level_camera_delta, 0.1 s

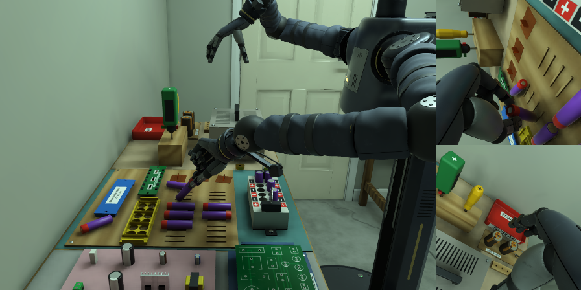R 35 143 1182, 0 100 0, -100 0 6, 96, tips 15 -12 123, 21 106 124, 4 106 125, -13 107 122, -28 104 102. L -55 373 754, -68 73 0, 1 0 -100, 6, tips 15 -31 124, 15 -61 126, 7 -43 71, -10 -41 63, -22 -40 57. Base. Camera 430, 0 35 94, 100 -1 0

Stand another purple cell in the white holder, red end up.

R500500500 L501489499501498499494t501494499i501505499m500500500r500500500l500500499 B500500500
